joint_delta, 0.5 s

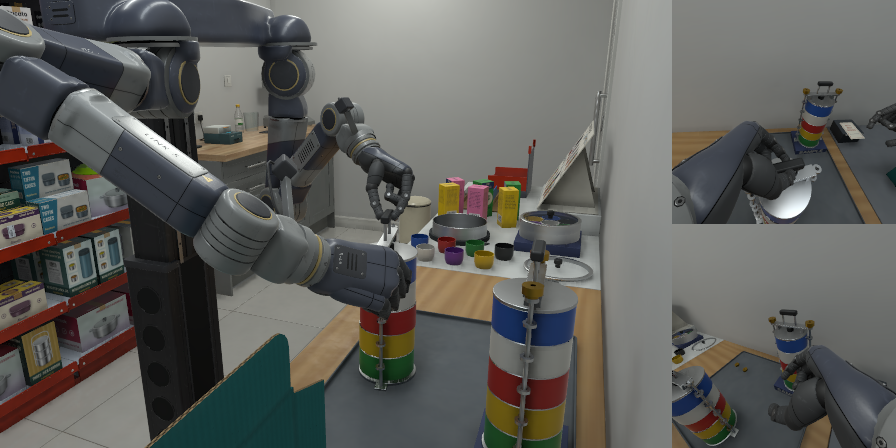R joints 79 95 -125 93 0 35 126, 447 -260 288, -8 71 -70, 98 20 9, 24, tips 15 19 125, 15 74 125, 6 43 74, -10 40 66, -21 39 59. L joints 16 -3 -43 134 2 -79 49, 376 2 316, 10 -63 -77, -99 -16 0, 3, tips 15 -34 124, 16 -59 125, 6 -45 63, -10 -43 56, -22 -42 51. Torso joints 780. Base. Camera 660 -882 575, -38 88 -29, 92 39 -2

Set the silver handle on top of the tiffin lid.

R500500500500500500500499t500500500i500499500m500500500r500500500l500500499 L502483506494500519485497t502485495i502515494m500500500r500500500l500500500 B500500500
